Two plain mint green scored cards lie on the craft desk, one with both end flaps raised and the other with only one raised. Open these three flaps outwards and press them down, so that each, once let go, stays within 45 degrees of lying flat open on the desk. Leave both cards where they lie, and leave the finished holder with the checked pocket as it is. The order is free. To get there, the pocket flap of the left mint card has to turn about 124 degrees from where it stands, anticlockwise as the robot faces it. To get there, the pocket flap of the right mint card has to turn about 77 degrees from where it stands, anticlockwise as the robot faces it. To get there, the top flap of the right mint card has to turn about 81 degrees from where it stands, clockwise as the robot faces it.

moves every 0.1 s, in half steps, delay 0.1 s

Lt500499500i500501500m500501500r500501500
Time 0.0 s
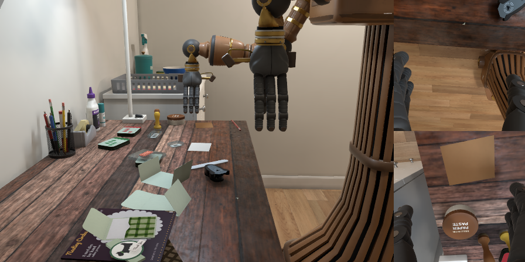C515 R496575620500600500493500400126t500425645i523574647m500574647r477574647e581516614 L537544438500600500507500600126t500576645i523426647m500426647r477426647e604444404

L495500497500498500500t500491500i500509500m500509500r500509500
L487502499498492500500t500488500i500512500m500512500r500512500
L482504502499490502500t500489500i500511500m500511500r500511500
L480506501499490502500t500491500i500511500m500511500r500511500
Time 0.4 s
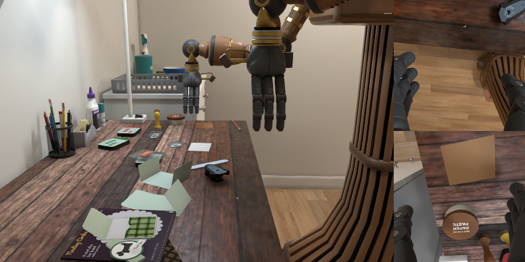C515 R496575620500600500493500400126t500425645i523574647m500574647r477574647e581516614 L535544438500600500503500600113t500566645i523436647m500436647r477436647e609456405

L471508501497482503500t500493500i500511500m500511500r500511500
L457512502497476503500t500494500i500511500m500511500r500511500
L447514503497472503500t500494500i500511500m500511500r500511500
L443516504495468503500t500493499i500511500m500511500r500511500
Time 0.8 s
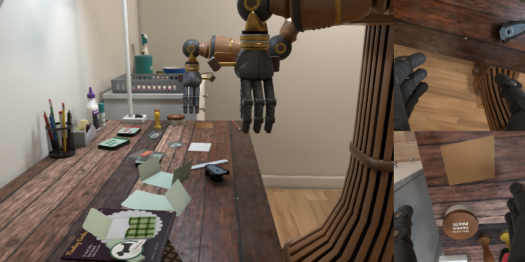C515 R496575620500600500493500400126t500425645i523574647m500574647r477574647e581516614 L528546438498600498488502599092t500558646i523449647m500449647r477449647e611478413

L441518502493466504500t500492499i500511500m500511500r500511500
L439520503493466506500t500491500i500511500m500511500r500511500
L439520503495466505500t500490500i500512500m500512500r500512500
L441522502495466505500t500490500i500506500m500506500r500506500
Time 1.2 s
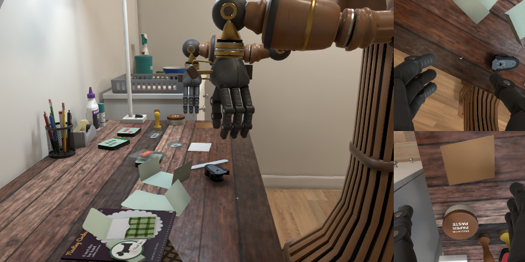C515 R496575620500600500493500400126t500425645i523574647m500574647r477574647e581516614 L514551439497600494463504593071t500550645i523462647m500462647r477462647e602499429

L441522502493466506500t500490500i500505500m500505500r500505500
L441522502493466506500t500491500i500504500m500504500r500504500
L442522500495466505500t500489500
L442524500495466505500t500494499i500505499m500505499r500505499
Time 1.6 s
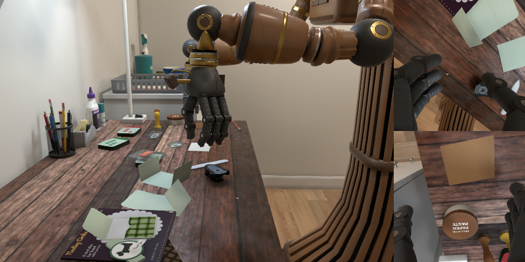C515 R496575620500600500493500400126t500425645i523574647m500574647r477574647e581516614 L501556440496599490440506580053t500539645i523469647m500469647r477469647e590507443

L443524502493466506500t500498500i500501500m500501500r500501500
L443526502493466504500t500496499i500502499m500502499r500502499
L440526500495466505500t500487497i500505499m500505499r500505499
L441526502495466505500t500498500i500500499m500500499r500500499
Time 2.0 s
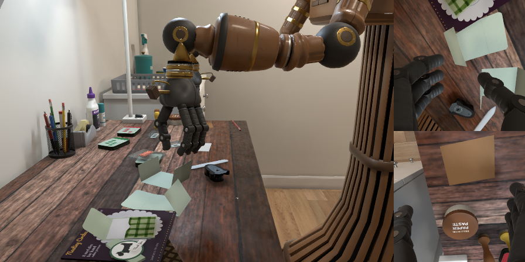C515 R496575620500600500493500400126t500425645i523574647m500574647r477574647e581516614 L488562440497599485422507562045t500534645i523472646m500472646r477472646e577509455

L445526501493466506500t500500501i500498501m500498501r500498501
L444526499493466506500t500503501
L448526498495468505500
L457522500497474505500i500499500m500499500r500499500
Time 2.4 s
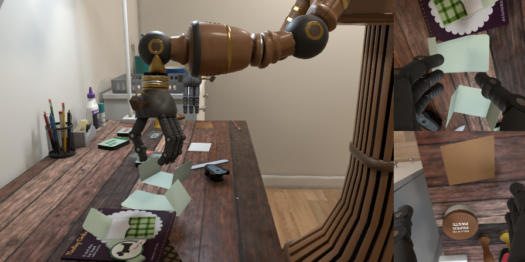C515 R496575620500600500493500400126t500425645i523574647m500574647r477574647e581516614 L475568440498598481408506539043t500531645i523471647m500471647r477471647e563504464

L471514499497484503500
L487504499499492502500
R502498500 L498500499
hold
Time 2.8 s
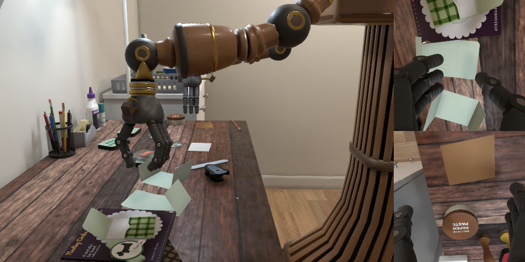C515 R496575620500600500493500400126t500425645i523574647m500574647r477574647e581516614 L470570440498598479404505529044t500531645i523470647m500470647r477470647e554498468

hold
L504524501
L505550503
L502564501
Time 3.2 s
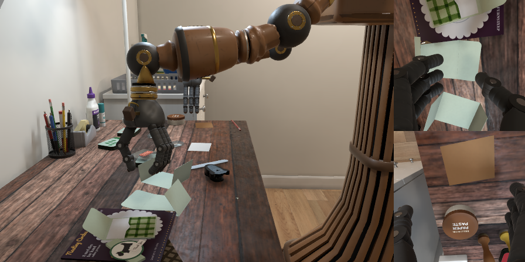C515 R496575620500600500493500400126t500425645i523574647m500574647r477574647e581516614 L471574440498598479404505529044t500531645i523470647m500470647r477470647e554498468

L502562500
L510544498
L519524495
L529508491
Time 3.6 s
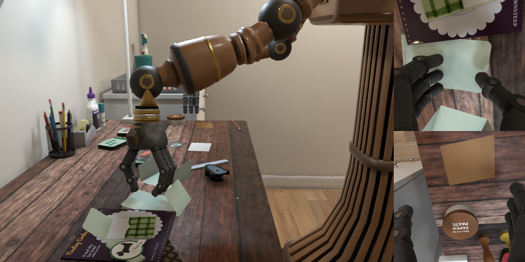C515 R496575620500600500493500400126t500425645i523574647m500574647r477574647e581516614 L472586440498598479404505529044t500531645i523470647m500470647r477470647e549494471

L538498489
L542496488
L542498488
L540500488
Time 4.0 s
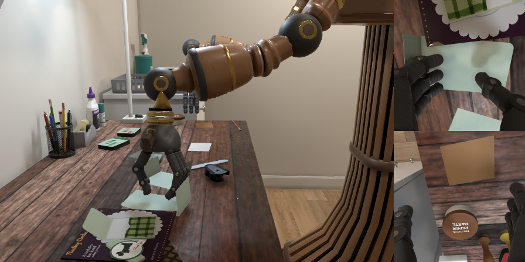C515 R496575619500600500493500400126t500425645i523574647m500574647r477574647e581516614 L480586438498598479404504529044t500531645i523470647m500470647r477470647e560503467

L540502488
L542504488
L540506488
L531510490
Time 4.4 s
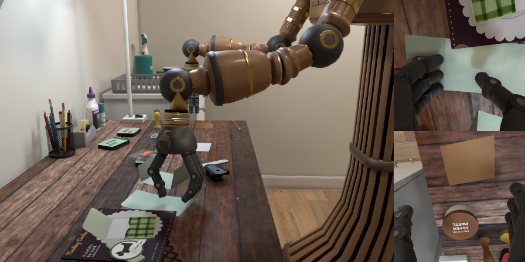C515 R496575620500600500493500400126t500425645i523574647m500574647r477574647e581516614 L489587435498598479404504529044t500531645i523470647m500470647r477470647e571509462

L521514493
L510518498
L502518500
hold
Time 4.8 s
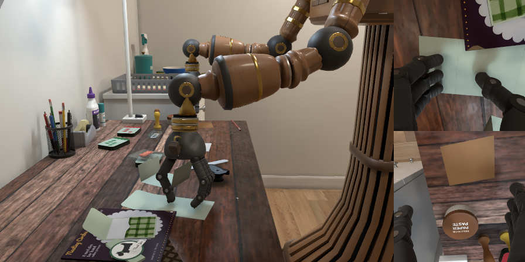C515 R496575620500600500493500400126t500425645i523574647m500574647r477574647e581516614 L493589434498598479404504529044t500531645i523470647m500470647r477470646e576511460

hold
L500514500
Lr500500502
L500510502r500500502
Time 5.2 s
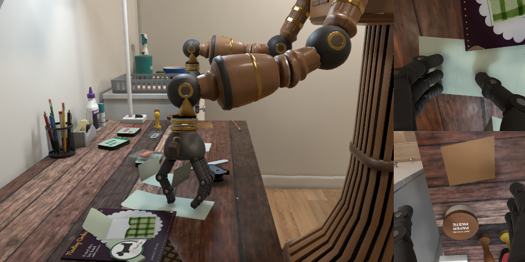C515 R496575620500600500493500400126t500425645i523574647m500574647r477574647e581516614 L493589434499598479404505529044t500531645i523470647m500470647r477470645e575510461

L500490502499500502500
L499466506r500500502
L492440518499506502500
L489428538500512500500r500500499
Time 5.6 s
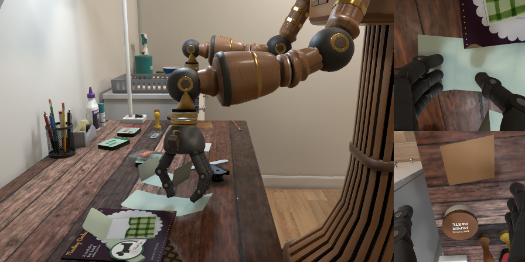C515 R496575619500600500493500400126t500425645i523574647m500574647r477574647e581516614 L492584435498598479405505530044t500531645i523470647m500470647r477470647e577511460

L479440559500514500500r500500499
L472458573500514500500
L472472581500514500500
R500498498 L472482581500514500500
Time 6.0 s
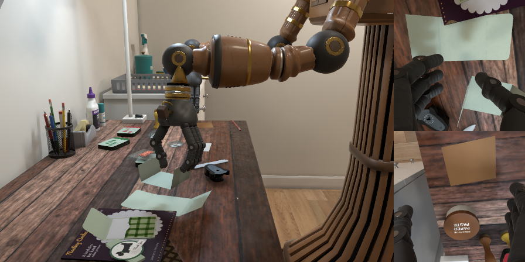C515 R496575620500600500493500400126t500425645i523574647m500574647r477574647e582516614 L487573449496598479409504540044t500531645i523470647m500470647r477470647e576513464

R497500497 L470492579500514500500
R497500497 L470494577500512500500
L475498568500510500500
L480496554500508500500
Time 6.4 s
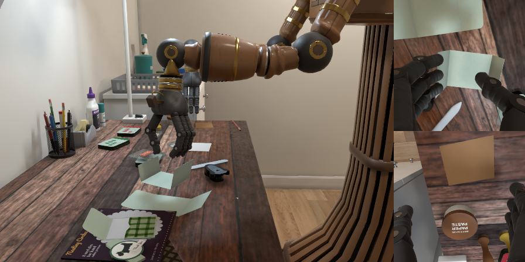C515 R496575619500600500494500400126t500425645i523574647m500574647r477574647e581516613 L481571466494598480413504549044t500531645i523470647m500470647r477470647e571514477

L488498534500506500500
hold
R498500500
L500500498
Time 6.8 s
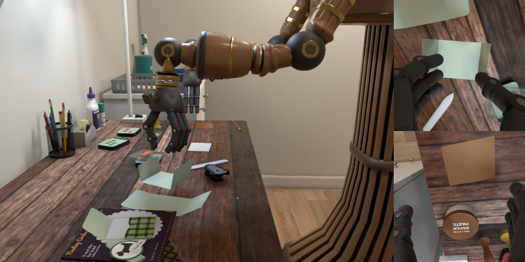C515 R496575620500600500493500400126t500425645i523574647m500574647r477574647e582516614 L479571472493598480415505552044t500531645i523470647m500470647r477470647e569513483

L501502498
L503518497
L505538497
L505550497
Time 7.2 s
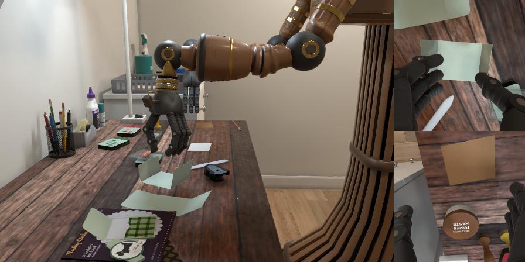C515 R496575620500600500493500400126t500425645i523574647m500574647r477574647e581516614 L479574471493598480414505552044t500531645i523470647m500470647r477470647e569513483

R501500498 L503552497t500503500i500497500m500497500r500497500
L502540500
L500524500t500504500i500496500m500496500r500497500
L500514500t500512500i500489500m500489500r500489500
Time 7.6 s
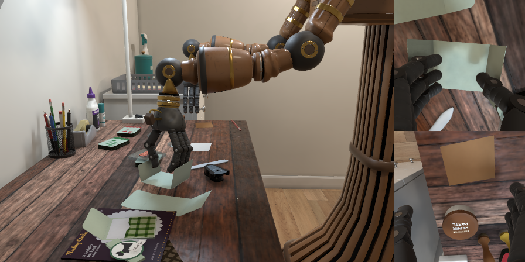C515 R496575619500600500493500400126t500425645i523574647m500574647r477574647e582516614 L480584471493598480414505552048t500533645i523468647m500468647r477468647e568513483

L502508500t500504500i500496500m500496500r500496500
L502504500t500510500i500490500m500490500r500490500
L502506500t500504500i500497500m500497500r500497500
R500498502 L502510500t500512500i500489500m500489500r500489500
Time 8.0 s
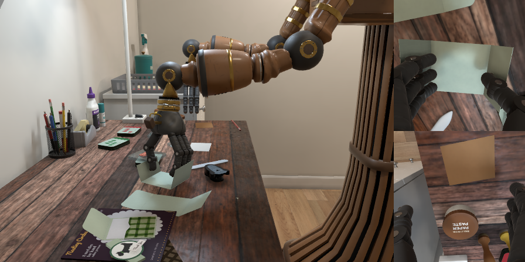C515 R496575620500600500493500400126t500425645i523574647m500574647r477574647e581516614 L479586471493598480414505552064t500541645i523459647m500459647r477459647e568513484

L502512500t500504500i500497500m500497500r500497500
R502500500 L502514500t500511500i500490500m500490500r500490500
R503500497 L506514499t500517500i500485500m500485500r500485500
R506496499 L506510501t500520500i500480500m500480500r500478500
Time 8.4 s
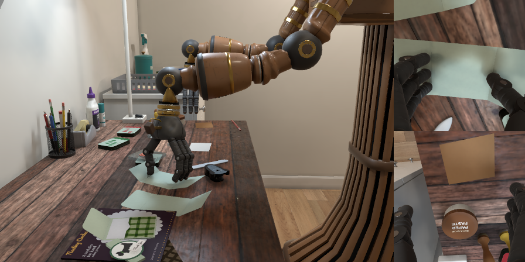C515 R495575619500600500494500400126t500425645i523574647m500574647r477574647e581516614 L480589470493598480414505551081t500550645i523451647m500451647r477451647e568513484

R503498503 L500512502t500517499r500483499
L497510505t500512499r500488498
L497508503r500493498
R496500499 Lt500505499r500496499
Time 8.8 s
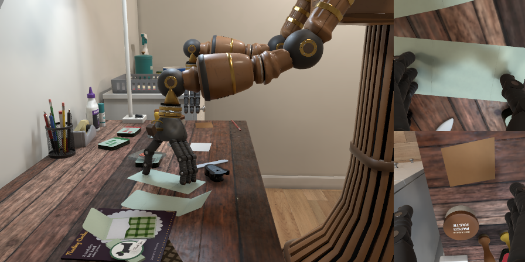C515 R496575620500600500493500400126t500425645i523574647m500574647r477574647e582516614 L480590471492598480414504552117t500568645i523434647m500434647r477431646e567512484

Lr500502500
L502502500t500500499r500504501
L502480500t500499500
L504450501r500504501
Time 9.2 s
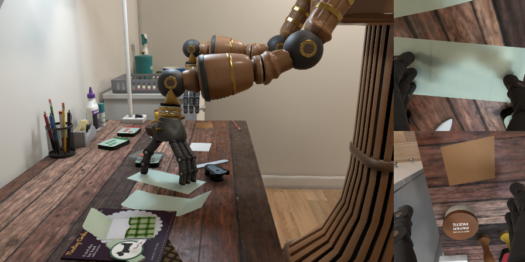C515 R496575620500600500493500400126t500425645i523574647m500574647r477574647e581516614 L480589471492598480415504552120t500571644i523434647m500434647r477431646e568512484

R501498498 L515422501t500498501r500502501
L529408501t500503501i500495500m500495500r500496501
R502498500 L544408504t500506501i500492500m500492500r500493501
L558418509r500494500
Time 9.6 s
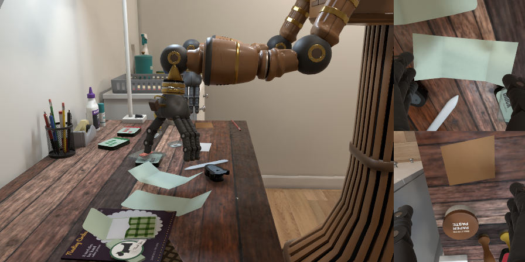C515 R496575620500600500493500400126t500425645i523574647m500574647r477574647e581516614 L484572471492598480414504552124t500572645i523430647m500430647r477430647e573515482

L576438514
L586458516
L581476513i500501500m500501500
R502498500 L566490511
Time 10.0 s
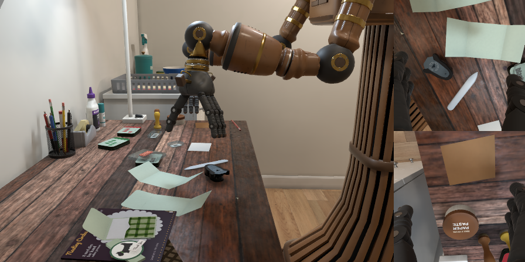C515 R496575620500600500493500400126t500425645i523574647m500574647r477574647e581516614 L500560474492598480414504552126t500576645i523425647m500425647r477426647e586521480

L536498506
L511500502
hold
hold
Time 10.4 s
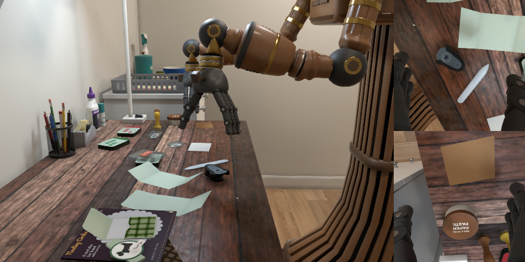C515 R496575620500600500493500400126t500425645i523574647m500574647r477574647e581516614 L507559475493598480414504552126t500576645i523426647m500426647r477426647e594523480

hold
hold
hold
hold
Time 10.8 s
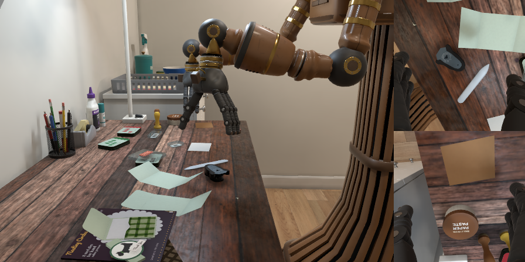C515 R496575620500600500493500400126t500425645i523574647m500574647r477574647e581516614 L507559475493598480414505552126t500576645i523426647m500426647r477426647e594523480

hold
hold
hold
hold
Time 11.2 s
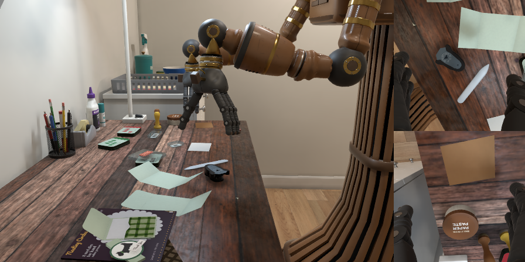C515 R496575620500600500493500400126t500425645i523574647m500574647r477574647e581516614 L507559475493598480414505552126t500576645i523426647m500426647r477426647e594523480

hold
hold
hold
hold
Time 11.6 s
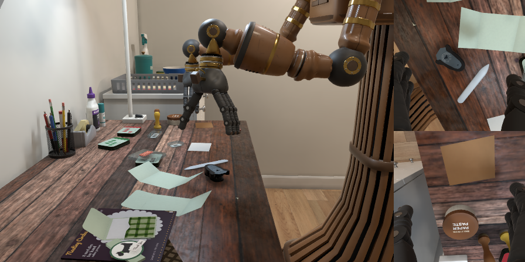C515 R496575620500600500493500400126t500425645i523574647m500574647r477574647e581516614 L507559475493598480414505552126t500576645i523426647m500426647r477426647e594523480

done
